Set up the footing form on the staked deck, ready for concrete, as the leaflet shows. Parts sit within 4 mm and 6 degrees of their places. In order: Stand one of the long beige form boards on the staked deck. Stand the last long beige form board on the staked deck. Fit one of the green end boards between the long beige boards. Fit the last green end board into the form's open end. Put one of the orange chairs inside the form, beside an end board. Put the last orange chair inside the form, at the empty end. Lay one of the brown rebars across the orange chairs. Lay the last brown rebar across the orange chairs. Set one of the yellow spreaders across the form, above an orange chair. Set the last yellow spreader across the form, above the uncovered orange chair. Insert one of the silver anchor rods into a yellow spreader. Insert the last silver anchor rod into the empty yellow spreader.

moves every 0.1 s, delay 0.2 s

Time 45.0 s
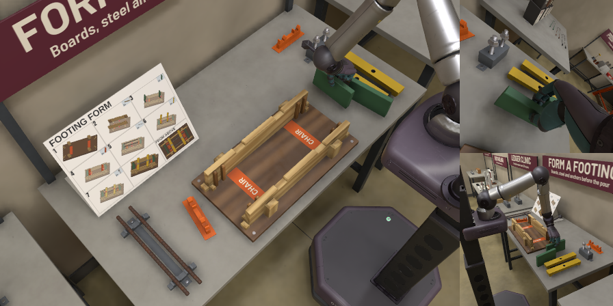C558 R589812517500600500577500564013t514532624i523560625m506561626r490541557l478541551e615685499

R497439493499499499500t502526490r500501499
R492444482
R484455469498498498500t503525490
R478469456498498498500
R473482449497498498500
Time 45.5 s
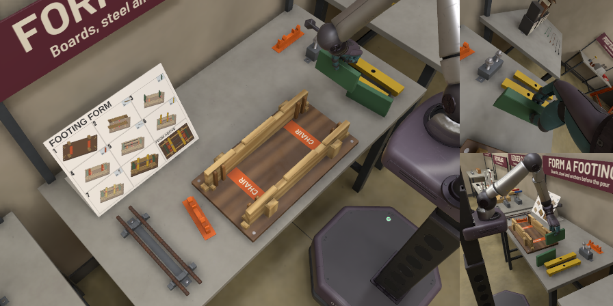C558 R588788515500600500576500565013t513532624i524559625m507560626r490543556l478542551e621667490

R472492445497498497500e475501493
R472498444497498497500
R473503445497498497500
R476508451497498498500
R481513461
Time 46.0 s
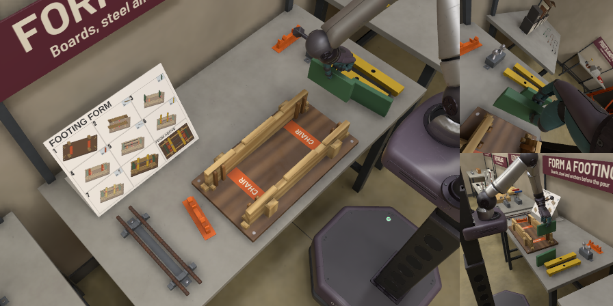C558 R577780496504600497574499567013t513532624i524559625m507560626r490543556l478542551e614663485

R488513474498499499500
R494509487
hold
Rt504525490m498486493
hold
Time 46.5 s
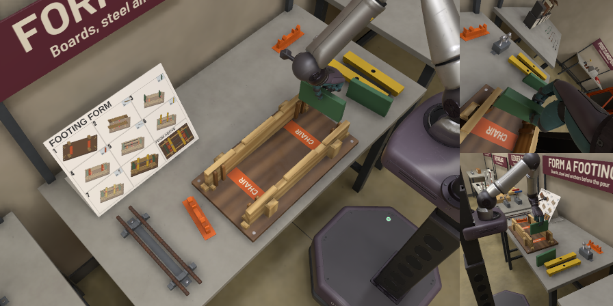C558 R569785481506600494573499569013t513532624i524559625m507560626r490543556l478542551e603668484

hold
R502501500500504498500t504527490i498487495
R502503501499507495500
R502507501499507495500t504528489i498486495m499486493
R501509501
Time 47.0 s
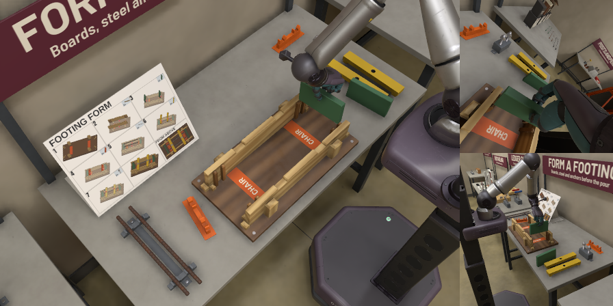C558 R569785480507600494573499568013t514531624i524559625m506560625r490543556l478542551e602668484

R501509500t504526490i497487495
R501508500
R500505501t503525491i497488495m500487494
R500503502
R499501502501500501500
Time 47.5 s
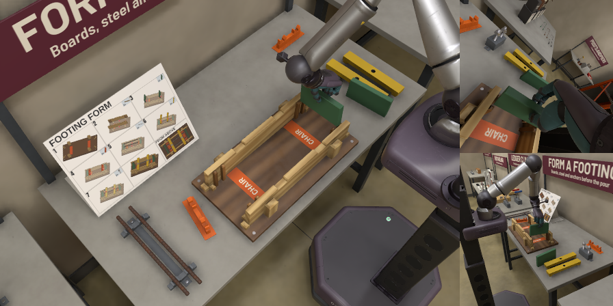C558 R570789481511599492577497563013t514531624i523559625m506560625r490543556l478542551e599672485

R500501501
R502502499502500502500
R504503497503500503500
R505504496504500504500
R504505496504500504500
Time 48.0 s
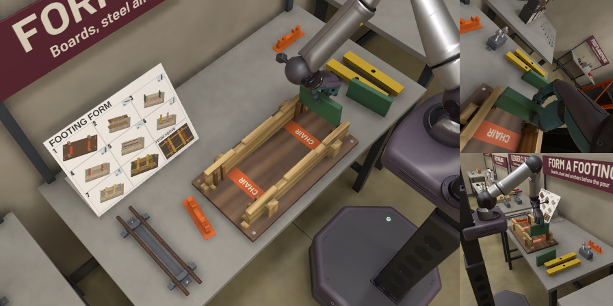C558 R569790481510599493577497563013t514531624i523559625m507560625r490543556l478542551e599673485

R504506497503500503500
R503506498502500502500
R503505498t504524491i499489496m498488494
R502502499501500501500
hold
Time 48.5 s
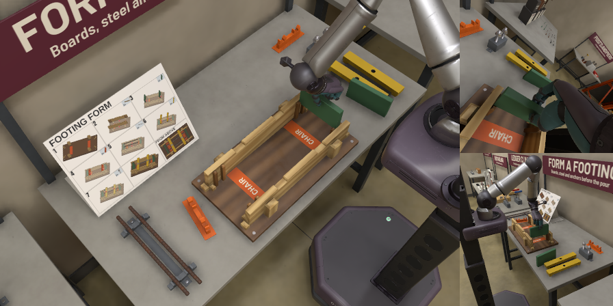C558 R570793480505600498577497563013t514531624i523559625m507560625r490543556l478542551e598673485

Rt504525491m499487494
hold
hold
R501509500
R501518500500501500500
R502528500
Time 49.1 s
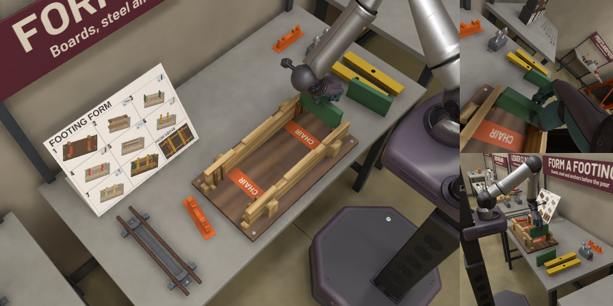C558 R570793480505600499577497563014t514531624i524559625m505560625r490543556l478542551e597674485

R501531500
R501530500500501500500
R502528499
R501525500
R501522500
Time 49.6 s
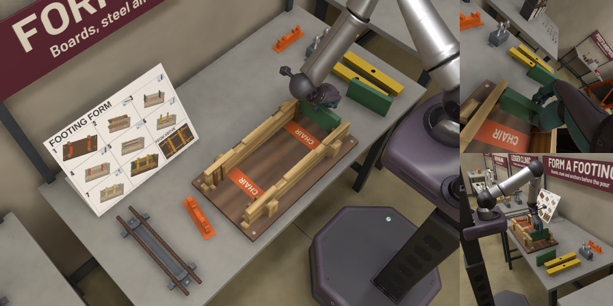C558 R570803480505600498578497563014t514531624i524559625m505560626r490543556l478542551e593681487

R501514500
hold
R502502499
hold
hold
